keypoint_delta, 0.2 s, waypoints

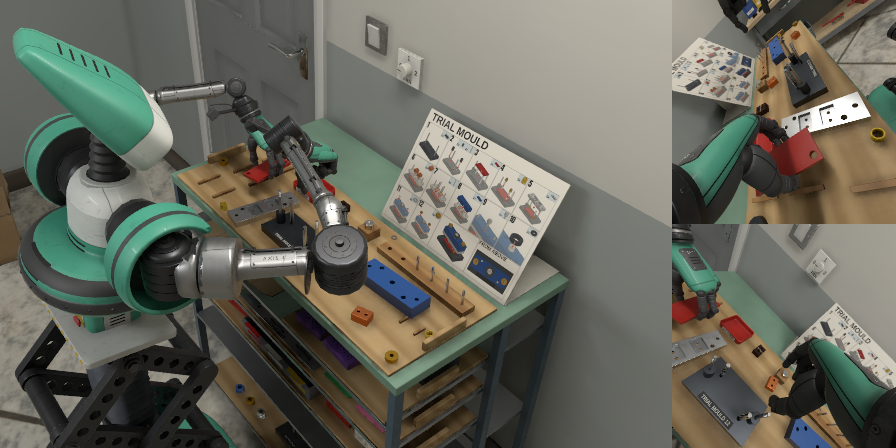R -49 918 1357, 2 100 8, 59 -8 80, 30, tips 15 17 125, 15 80 126, 6 44 74, -10 40 66, -21 39 59. L -183 1044 1599, 0 100 0, -76 0 64, 49, tips 14 -13 125, 23 -77 125, 6 -77 125, -10 -43 56, -22 -42 51. Base. Camera 1121, 0 61 79, 100 0 0

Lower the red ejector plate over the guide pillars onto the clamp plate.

R537500458500499509491501492t500503500i500493500m500500500r500500500l500500500 L514478470505499481494499517t502481498i499510499m500509498r500500500l500500500 B500500500
